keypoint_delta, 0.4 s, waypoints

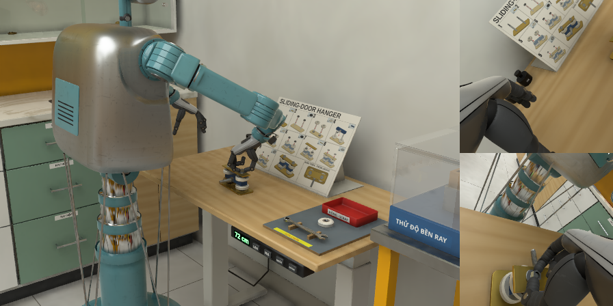R 43 681 1895, 0 100 0, -100 0 10, 2, tips 18 34 106, 18 58 108, 7 44 67. L -160 606 2174, 0 100 0, -96 0 -28, 96, tips 15 12 123, 21 -106 124, 4 -106 125. Base. Camera 749, 0 31 95, 100 0 0

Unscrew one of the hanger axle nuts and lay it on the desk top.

R496499499489500514510500483t500501499i501497500m500500500 L500500501500500499500499499 B499500500
